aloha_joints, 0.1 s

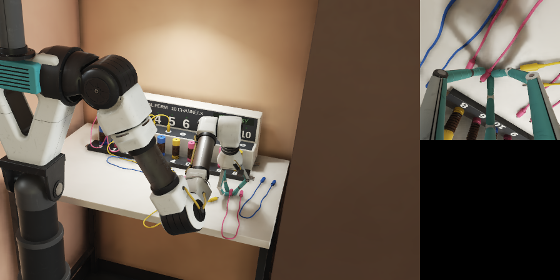R joints 2 28 3 110 27 -95 -91, 488 -430 9, 27 -2 -96, -12 99 -5, 10, tips 0 -17 198, 6 6 196, -7 5 198. Torso joints 494. Base. Camera -886 -646 864, 88 19 -43, 25 -97 8
[0.032, 0.484, 0.060, 1.919, 0.468, -1.665, -1.590, 0.06, 0.000, -0.017, 0.198, 0.006, 0.006, 0.196, -0.007, 0.005, 0.198, 0.494, 0.000, 0.000, 0.000]

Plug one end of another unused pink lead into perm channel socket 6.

[0.030, 0.479, 0.056, 1.893, 0.478, -1.649, -1.598, 0.14, 0.000, 0.011, 0.187, -0.022, -0.012, 0.181, 0.026, -0.015, 0.179, 0.494, 0.000, 0.000, 0.000]
